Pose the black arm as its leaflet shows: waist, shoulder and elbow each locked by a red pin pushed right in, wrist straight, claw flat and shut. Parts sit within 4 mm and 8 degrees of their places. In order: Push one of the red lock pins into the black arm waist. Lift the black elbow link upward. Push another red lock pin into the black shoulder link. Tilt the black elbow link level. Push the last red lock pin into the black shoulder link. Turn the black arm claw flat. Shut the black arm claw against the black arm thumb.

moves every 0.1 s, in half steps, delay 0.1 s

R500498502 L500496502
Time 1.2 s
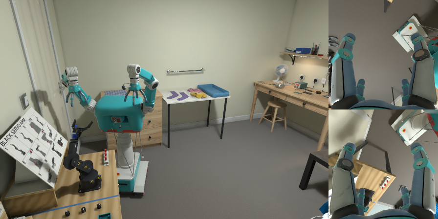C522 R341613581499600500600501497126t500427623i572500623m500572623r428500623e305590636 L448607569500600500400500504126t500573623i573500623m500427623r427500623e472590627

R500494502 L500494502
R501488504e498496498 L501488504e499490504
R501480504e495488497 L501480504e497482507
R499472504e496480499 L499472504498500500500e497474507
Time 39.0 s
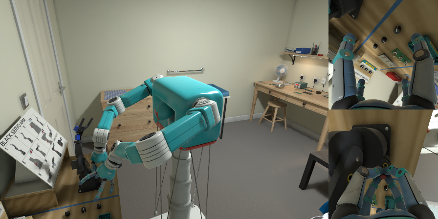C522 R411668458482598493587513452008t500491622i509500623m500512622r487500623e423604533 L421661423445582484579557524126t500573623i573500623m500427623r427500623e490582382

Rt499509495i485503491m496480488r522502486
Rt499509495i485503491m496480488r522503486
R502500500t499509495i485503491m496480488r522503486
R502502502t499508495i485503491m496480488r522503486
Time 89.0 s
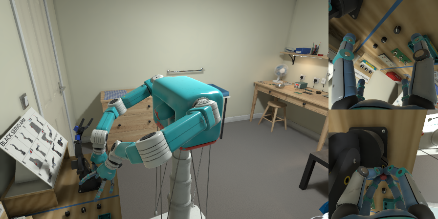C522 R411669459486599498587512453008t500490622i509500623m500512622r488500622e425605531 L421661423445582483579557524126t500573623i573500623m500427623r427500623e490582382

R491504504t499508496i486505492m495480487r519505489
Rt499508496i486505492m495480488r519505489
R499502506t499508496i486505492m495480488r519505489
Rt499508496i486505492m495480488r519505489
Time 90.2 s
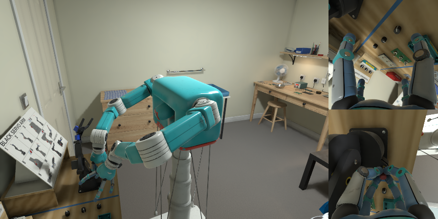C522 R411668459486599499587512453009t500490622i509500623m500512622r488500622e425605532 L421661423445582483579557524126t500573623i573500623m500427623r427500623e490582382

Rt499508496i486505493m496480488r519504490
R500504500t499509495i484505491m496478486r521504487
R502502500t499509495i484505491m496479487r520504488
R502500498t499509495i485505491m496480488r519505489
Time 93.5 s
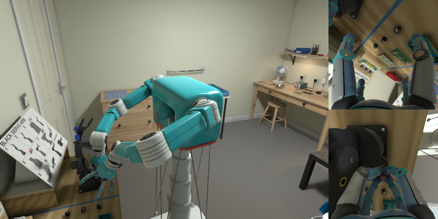C522 R411670458487599500587511453008t500490622i509500623m500512622r487500623e427606530 L421661423445582483579557524126t500573623i573500623m500427623r427500623e490582382

R495504507t499509495i485505492m495481489r520505488
R493506507t499509495i485505492m495481489r520505488
R495510505t499509495i485505491m495481489r520505488
R497510504t499509495i485505492m495481489r520505488
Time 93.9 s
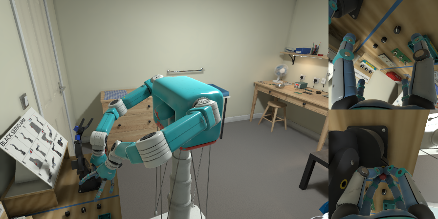C522 R411671458487599498587511453008t500490622i509500623m500512622r488500623e426607530 L421661423445582483579557524126t500573623i573500623m500427623r427500623e490582382

R497510504t499509495i485505491m495481489r520505487
R498508502t499509495i485505492m495481489r520505488
R498508502t499509495i485505492m495481489r520505488
R498506502t499509494i485505491m495481489r520504487
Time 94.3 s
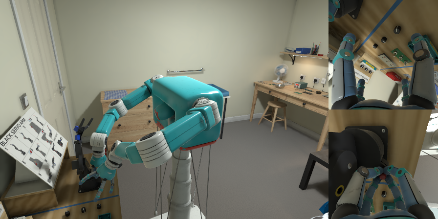C522 R410673458487599499587511453008t500490622i509500623m500512622r488500623e427608530 L421661423445582483579557524126t500573623i573500623m500427623r427500623e490582382

Rt499510494i485505491m495481489r521504487
Rt499510494i485505491m495482489r520504487
Rt499509495i485505492m495482490r520504488
Rt499509495i485505492m495482490r520504488
R500498500500500500500t499509495i485505492m495482490r520504488
Rt499510495i485505492m495482490r520504488
Rt499510495i485505492m495482490r520504488
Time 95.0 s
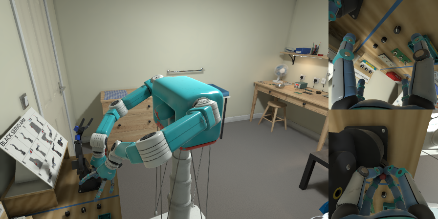C522 R410674458487599499587511453008t500490622i509500623m500511622r488500623e427608530 L421661423445582483579557524126t500573623i573500623m500427623r427500623e490582382

Rt499510495i485505492m495482490r520504488
R502498500500500500500t499510494i485505491m495482489r520504487
Rt499510494i485505491m495482489r520504487
Rt499510494i485505492m495482490r520504488
Rt499510494i486505492m495482490r520504488
Rt499510494i486504492m495482490r520504488
Rt499510494i486504491m495482490r520504487
Rt498510494i486504491m495482490r520504487
Rt498510494i486504492m495482490r520504487
Rt499508495i488503494m496485492r518502490
R500500500500494502500t499504498i495502497m498493497r508502496
R498502502500488502500t500499500i501500500m500501500r499500500
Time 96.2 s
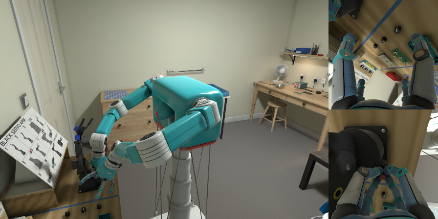C522 R410674458487599498588511454009t500490623i510500623m500512622r487500623e427608530 L421661423445582483579557524126t500573623i573500623m500427623r427500623e490582382

R498502502500488502500t500498500i502500500m500502500r498500500
R498502502500490502500t500497500i503500500m500503500r497500500
Rt500496500i504500500m500503500r496500500 L500498502
Rt500489500i513500500m500511500r490500500 L499498504
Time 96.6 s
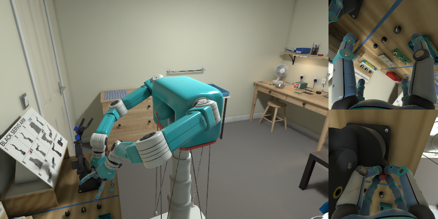C522 R410674458486599497591511460015t500486623i512500622m500514622r484500623e427608531 L421661423445582484579557524126t500573623i573500623m500427623r427500623e490582382

R502496500t500484500i522500500m500520500r486500500 L493500515
R502494500i517500500m500516501 L486502528
R504482503i509500500m500508501 L482502539
R505468507m500501501 L479500547
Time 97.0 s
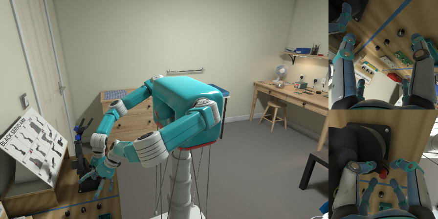C522 R410673459486599497591511460046t500471623i530500623m500531623r472500623e426607531 L418662428445582483579557523126t500573623i573500623m500427623r427500623e487584386

R518464524498500498500 L480496549
R530468545497502495500 L483490548
R534474564497502493500 L485484538
R539476573495500493500 L485480526i497500501
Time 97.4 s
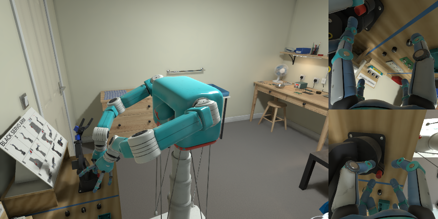C522 R413667468488599496590509457046t500471623i530500623m500530623r465500624e421607542 L416660439446583486580556522126t500573623i580500620m500428623r427500623e482585392

R536482578495498493500r507500499 L483476515i491500504
R528490587495496493500r511500499 L477470512i483500508
R515496591495496493500r512500499 L477466514i481500509m500492497
R495498589497500495500r503500500 L488470522i495500502m500486495
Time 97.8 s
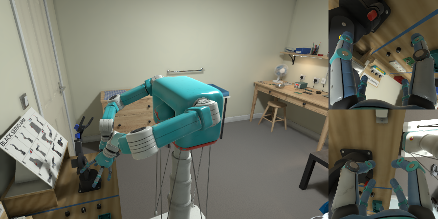C522 R417665485494600493590503456046t500471623i530500623m500530623r471500623e417608562 L414656442445582484579557523122t500573623i572500623m500438627r427500623e479583395

R487502587497502493500 L488472522i501500500m500485494
R479506586497502493500r499500500 L488474520m500483493
R472510582497502493500 L488476518m500482492
R466512579497502493500 L489478514m500482492
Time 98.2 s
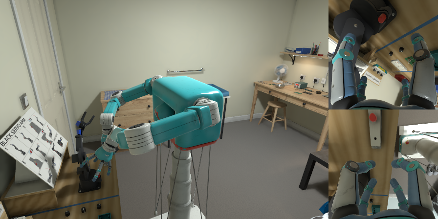C522 R413666504498600491589498455046t500471623i530500623m500530623r471500623e418607581 L413652446445582483578557524126t500573623i573500623m500433625r427500623e477581398

R459516574497502493500 Lm500483492
R454522567497502493500 L499492506
R457520553497504495500 Lm500494497
R464516538496502497500 Lm500498499
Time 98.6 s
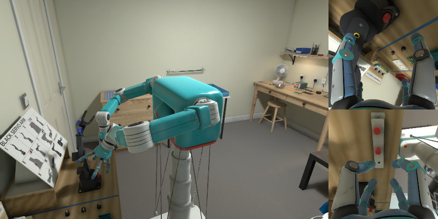C522 R403671517502599489588493453046t500471623i530500623m500530623r471500623e421606593 L411651447445582483578557524126t500573623i573500623m500418619r427500623e477580398

R480508521498500498500 Lm500501500
R494502509 Lm500503502
R502498502 Lm500505502
Lm500506503
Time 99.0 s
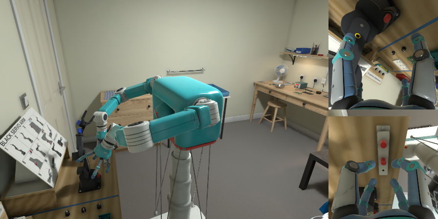C522 R400672520503599488588491453046t500471623i530500623m500530623r471500623e421605594 L411651447445582484578557524126t500573623i573500623m500421620r427500623e477580399

R502498500t500502500i499500500m500497500r502500500 Lm500507503
R502510500t500504500i496500500m500495500r505500500 L501496504m500506503
R500524500m500495500 L499496506m500506503
R502536502t500504500i496500500m500495500r505500500 L498492512m500506503
R500540502t500504500i496500500m500495500r505500500 L499490518m500506502
